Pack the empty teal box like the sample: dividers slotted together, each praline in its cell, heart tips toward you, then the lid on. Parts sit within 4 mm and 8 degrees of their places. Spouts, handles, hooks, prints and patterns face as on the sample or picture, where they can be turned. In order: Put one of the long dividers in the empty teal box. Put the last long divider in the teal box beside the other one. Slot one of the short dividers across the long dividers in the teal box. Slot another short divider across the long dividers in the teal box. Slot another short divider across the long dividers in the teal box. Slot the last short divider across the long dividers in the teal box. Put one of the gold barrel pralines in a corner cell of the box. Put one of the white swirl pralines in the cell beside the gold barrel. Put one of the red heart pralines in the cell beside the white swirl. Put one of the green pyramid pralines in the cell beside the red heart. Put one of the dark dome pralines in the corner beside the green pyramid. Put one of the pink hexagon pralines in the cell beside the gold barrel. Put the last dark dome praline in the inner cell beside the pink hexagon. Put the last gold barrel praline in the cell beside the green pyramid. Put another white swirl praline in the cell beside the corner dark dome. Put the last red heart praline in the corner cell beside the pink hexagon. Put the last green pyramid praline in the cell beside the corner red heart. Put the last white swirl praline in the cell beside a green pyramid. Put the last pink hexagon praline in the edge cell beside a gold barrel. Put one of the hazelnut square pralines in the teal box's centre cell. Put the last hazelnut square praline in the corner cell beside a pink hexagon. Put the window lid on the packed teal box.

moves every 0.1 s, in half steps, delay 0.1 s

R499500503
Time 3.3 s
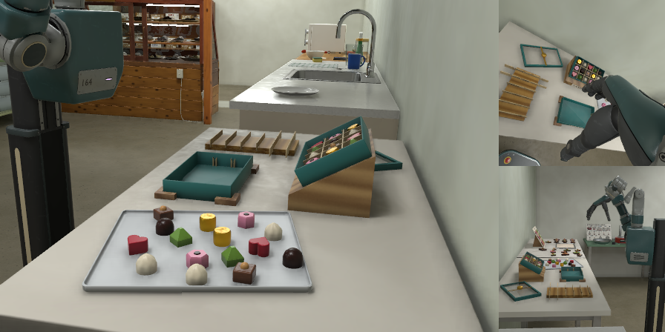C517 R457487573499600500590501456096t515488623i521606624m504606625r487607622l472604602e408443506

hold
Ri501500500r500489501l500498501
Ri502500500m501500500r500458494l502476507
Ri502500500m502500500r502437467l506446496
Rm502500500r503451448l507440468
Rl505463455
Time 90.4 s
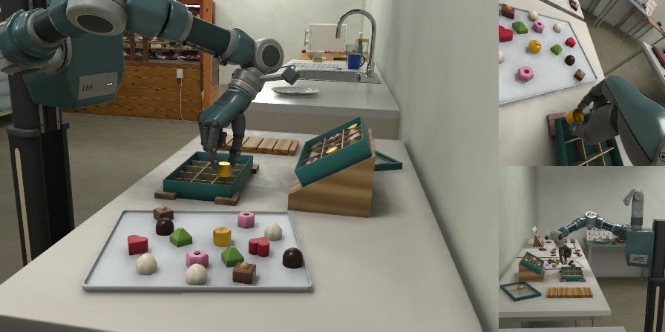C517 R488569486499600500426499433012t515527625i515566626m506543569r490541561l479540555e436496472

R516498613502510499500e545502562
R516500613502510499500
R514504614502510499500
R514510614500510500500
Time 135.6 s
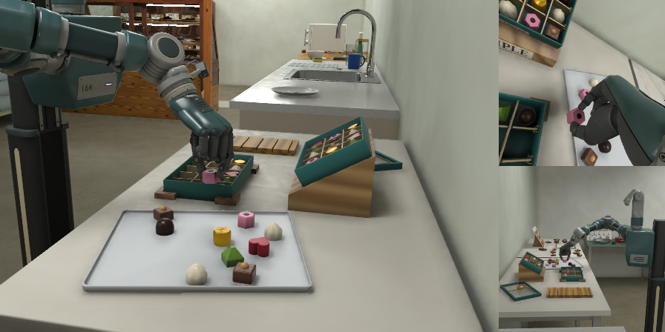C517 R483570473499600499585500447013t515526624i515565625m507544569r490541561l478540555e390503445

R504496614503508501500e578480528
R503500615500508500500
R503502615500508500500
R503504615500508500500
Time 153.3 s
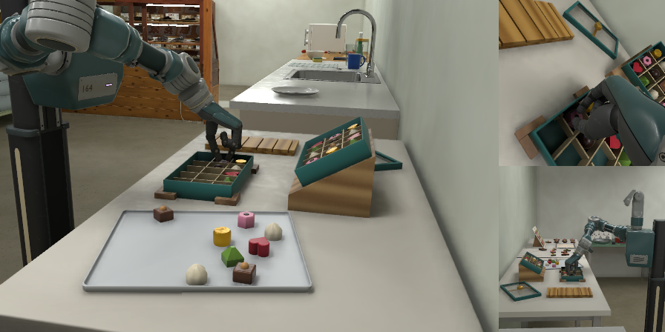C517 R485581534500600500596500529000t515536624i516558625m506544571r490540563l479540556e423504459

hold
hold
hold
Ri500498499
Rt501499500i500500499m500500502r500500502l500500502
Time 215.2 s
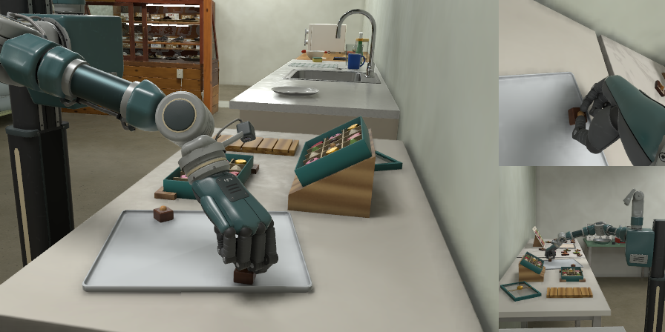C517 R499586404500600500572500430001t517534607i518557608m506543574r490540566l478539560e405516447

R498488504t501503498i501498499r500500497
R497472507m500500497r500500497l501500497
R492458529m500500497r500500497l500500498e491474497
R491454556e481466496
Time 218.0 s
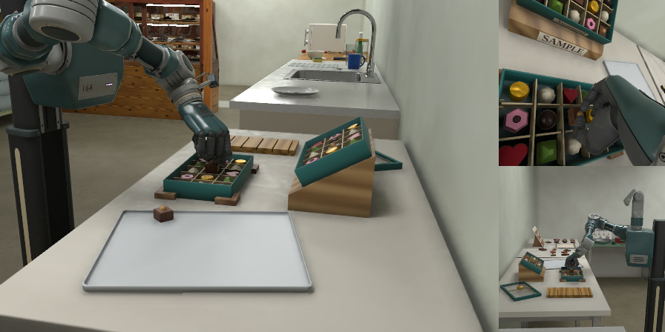C517 R480580511499600499575500434001t518534606i519557608m506543568r490541561l478540555e425500461

R499502503t500501500
R499514503502502499500i500499500
R499526503502506499500t500499500i500501500
R499522503i500502500
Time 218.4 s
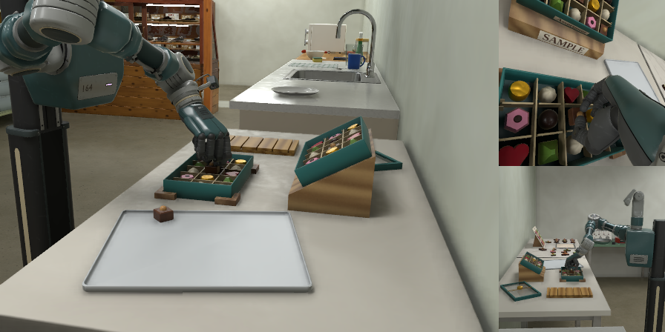C517 R480582511500600500574500433001t518534607i519556608m506543568r490541561l478540555e425500461

R499510503t500498500i500503500
R498496501t500493501i499508500m500500502r500500502l500500502
R498488501t500494500i499508500m500500504
R498476501i499506500m500500505r500500503
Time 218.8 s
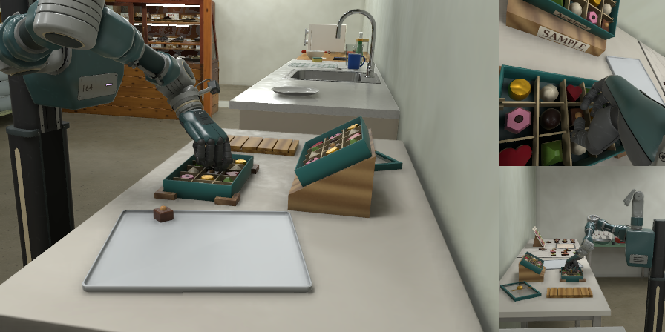C517 R480583511500600500573500432009t518529607i518562608m506543569r490541562l478540556e426502461

R498470497500504500500l500500502
R491464479500512500500m500500502r500500502
R485464458500522500500r500500502
R478470440500530500500l501500501
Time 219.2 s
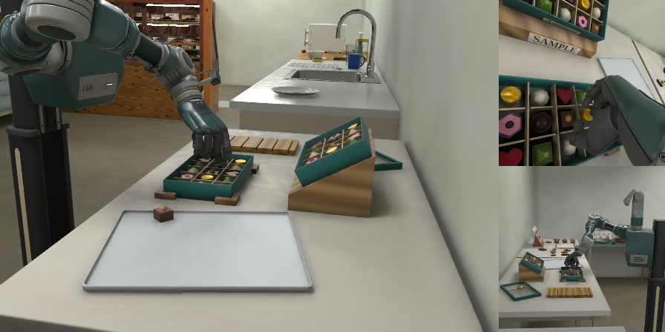C517 R479577508500600500570500428013t518527606i518566608m506543574r490541564l478540558e423499460

R475478428500536500500r500499501e453488475
R473486425498538501500r500499501
R473488425498540501500
R473494425500540500500
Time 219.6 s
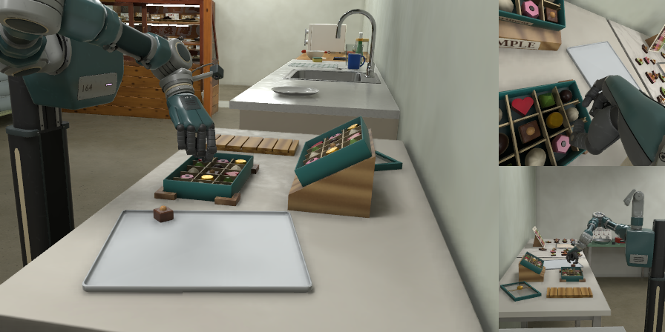C517 R474573493500600500549500413013t518527606i518566608m506543574r490540566l479540559e414497455

R474496424500538500500
R474500424498538501500
R473502425498538501500
R473504425500540500500
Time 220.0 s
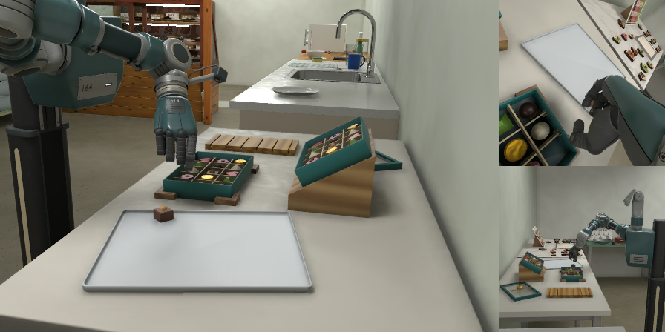C517 R469573477500600501523501403013t518527606i518566608m506543574r490540566l479540559e405498450

R473506425500538500500e465510487
R474512431498536501500e471508488
R477516439498532501500e477512491
R483522456498524501500e485518491
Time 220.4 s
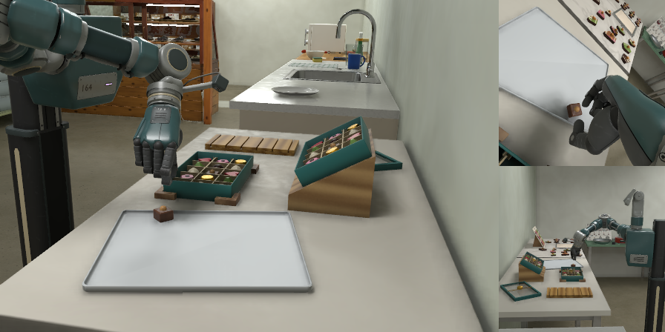C517 R464574463500600501500501400013t518527606i518566608m506543574r490540566l479540559e398500447

R489524472500516500500e491516494
R494516487e499508498
hold
hold
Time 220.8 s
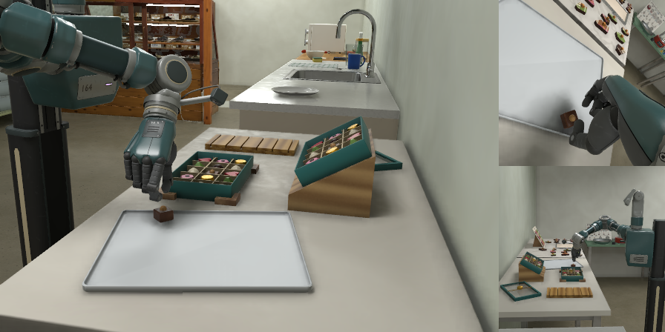C517 R462579455499600501487501401013t518527606i518566608m506543574r490540566l479540559e396503446

hold
R499518503497500499500t499503500i500497500
R500534504t500505500i501495500
R500534504i501495500
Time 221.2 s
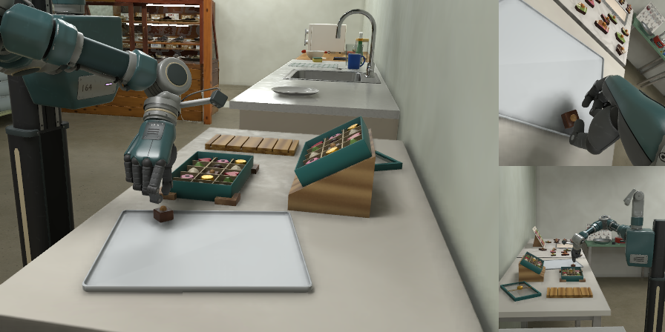C517 R462580456500600500487500401012t518527606i518566608m506543574r490540566l479540559e396503446

R499522503t500503500i500495500
R498510501t500502500i500495500
R498504501t500502500i500495500
R499500503t500503500i501495500
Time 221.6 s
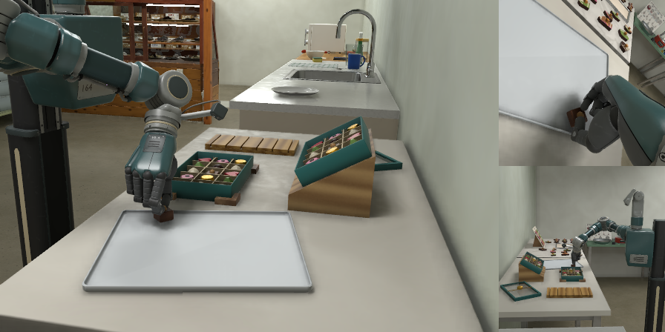C517 R462586456500600500487500401004t518532607i518559608m506543574r490540566l479540559e398506446

Rt500503500i501495500
Rt500499499i500499499
Rt500501498i500498498m500500499r500500499l500500499
Rm500500497r500500497l500500498
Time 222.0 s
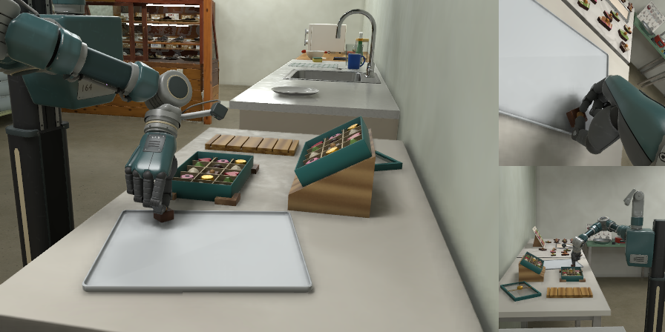C517 R462586456500600500487500401002t517533607i519556608m506543574r490540566l479540559e398506446

R499498503t500503499l500500497
R498486504m500500497r500500497
R499472506i500497499m500500497r500501498l500500498
R500458514500508500500r500501498
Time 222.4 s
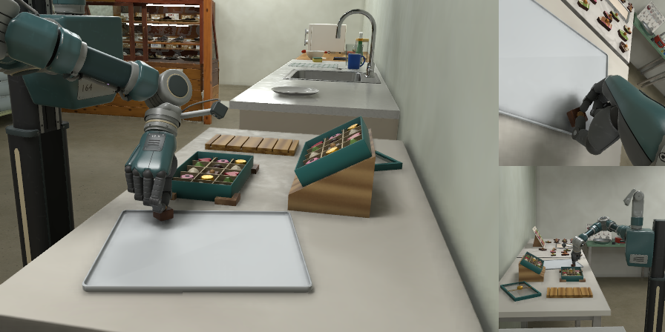C517 R462584456499600500487500401001t517534607i519556608m506543570r490540563l479540556e398506446

R501450528500518500500
R502456544500528500500
R504468554500534500500
R503478560500536500500e554486525
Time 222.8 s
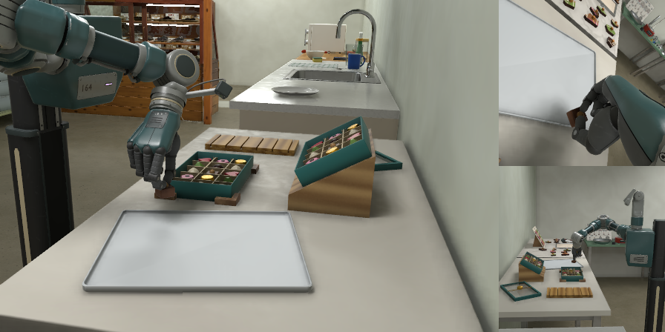C517 R462576462500600500473500404001t517534607i519556608m506543568r490541561l478540555e400502447

R502484558500538500500e555478529
R502488558500538500500e551474531
R502492558501538502500e547480529
R502498558501538502500e546482530
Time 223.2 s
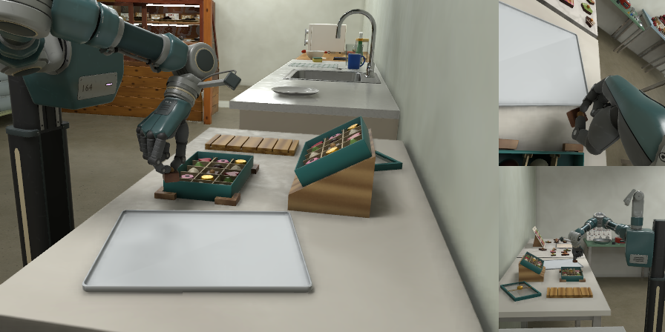C517 R463573472500600500451500413001t517534607i519556608m506543568r490541561l478540555e411498453

R502502558500538500500e545482533
R502506558500538500500e540490529
R502508558500536500500
R502516551502532499500
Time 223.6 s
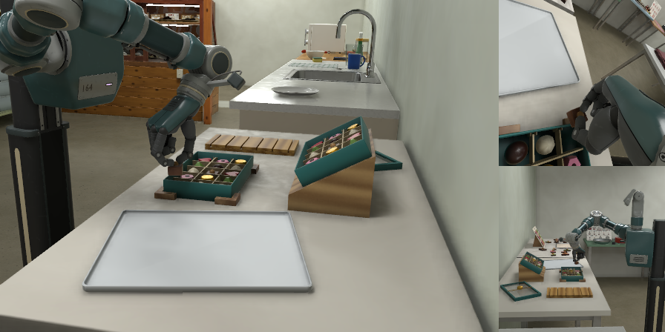C517 R463573485499600500427500431001t517534607i519556608m506543568r490541561l478540555e421494460

R501524542502526499500
R500530526500518500500
R500530514
R499518506
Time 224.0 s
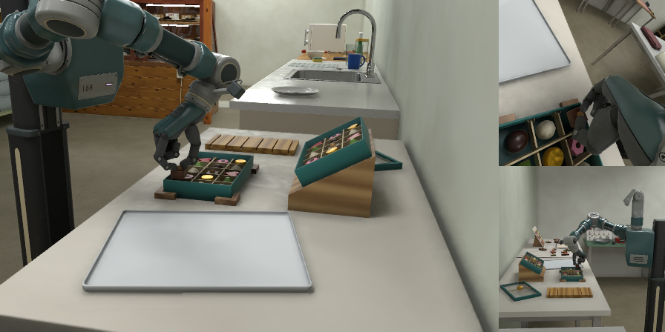C517 R464578492499600500417499444001t517534607i519556608m506543568r490541561l478540555e427498463

R498506501502500499500
hold
hold
R500512504498504501500t500501499i500498499
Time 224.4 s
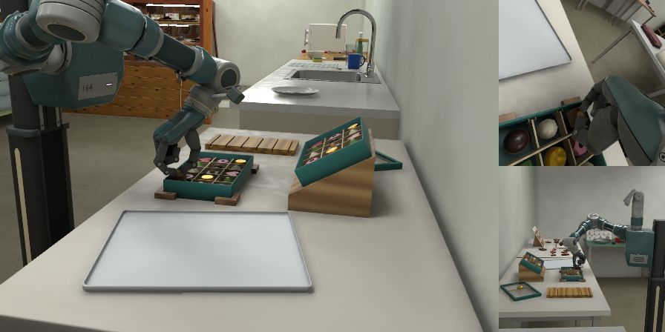C517 R464580492500600501417500444001t517534607i519556608m506543568r490541561l478540555e427499463

R500526504498508501500i500499500
R499524503t500499500i500501500
R499510503t500498500i500502500
R499504503t500497500i500503500
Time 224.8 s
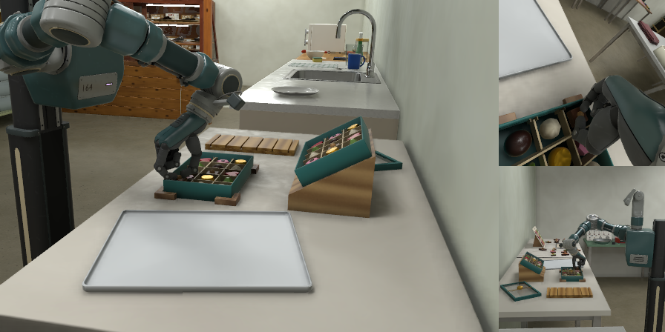C517 R464583493499600500415499447001t517533607i519556608m506543568r490541561l478540555e428501463

R499496503502498499500t500497500i499504501
R499478503502486499500t500495500i499509501m500500501r500500501l500500501
R498460501500470500500t500497500i499509501m500500502r500500502l500500502
R498448504500462500500t500499500i499505500m500500502l501499502
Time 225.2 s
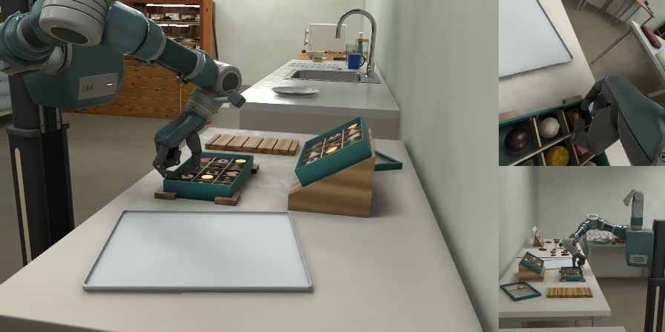C517 R464580493499600500418499442010t517528607i518563608m506543569r490541562l478540556e428500463

R499452503500464500500t500501500i500501500m500500504r500500502l501499502
R499470503500476500500m500500504r500500502l500500502
Rt500501500r500500502l500500502
R499498503
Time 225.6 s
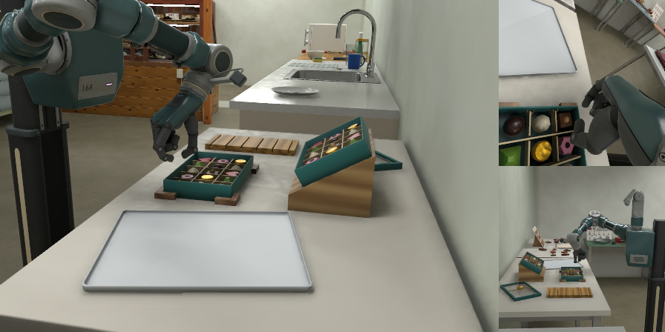C517 R464573493499600500433500426011t517528607i518566608m506543573r490541564l479539558e425495463

Rr500500501
Ri500499500 B500500501
B499503510
R499500503 B497509527
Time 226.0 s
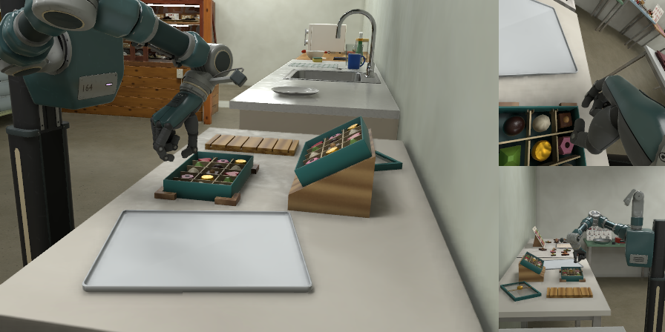C517 R464573493499600500433500426010t517529607i518565608m506543574r490541566l479539559e425495463

B494515547
B492520560
B492521565
B492521562
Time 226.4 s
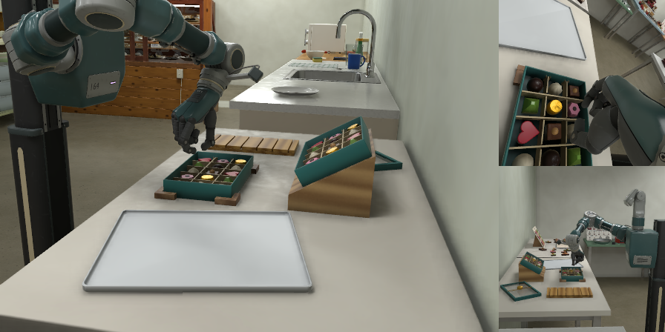C517 R474573512499600500443500418010t517529607i518565608m506543574r490541566l479539559e438495475

B494517552
B495512536
B498505517
hold
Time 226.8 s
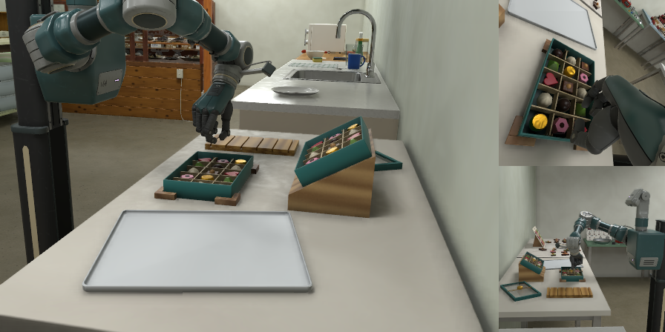C517 R482573533499600500455499411010t517529607i518565608m506543574r490541566l479539559e452495492

hold
hold
hold
hold
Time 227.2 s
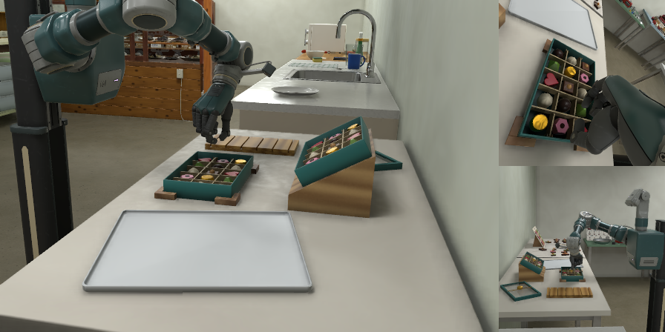C517 R482573531499600500455500411010t517529607i518565608m506543574r490541566l479539559e452495493

hold
hold
hold
Rt500499501i500501502m500500501
Rt501494508i499508510m499501510
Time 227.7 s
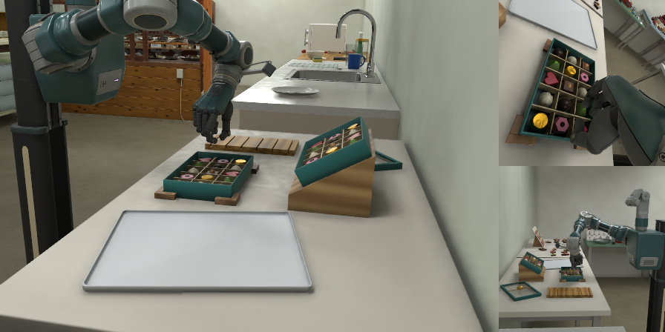C517 R482573532499600500455500411010t517529607i518565608m506543574r490541566l479539559e453495493

Rt501480516i501523516m498508529
Rt499468515i502531513m499534545
Rt498470508i504530504m500554538
Rt499480501i506517500m501550520
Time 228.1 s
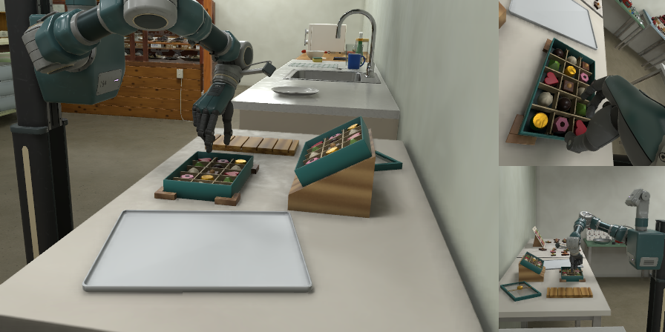C517 R482573532499600500455500411061t517503624i519594625m504563616r490541566l479539559e453495493

Rt498491499m502531503
Rt498495499m501513499
hold
Rt500499500
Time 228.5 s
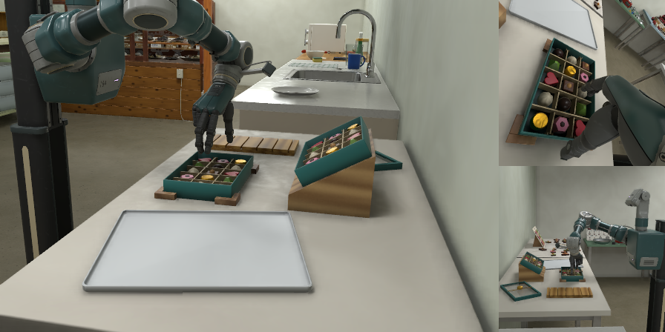C517 R482573532499600500455500411096t515488623i524606624m506605625r490541566l479539559e453495493

R500498504t500503501i500494501m500496500
R507498507500494500500t500509501i500488501m500490500e504494509
R516496511500488500500t500513501i500486500m500488500e506486517
R531492515500482500500t500512500i500488500m500488500e511478531
R546490520499476498500t500511500i500488500m500488500e516482535
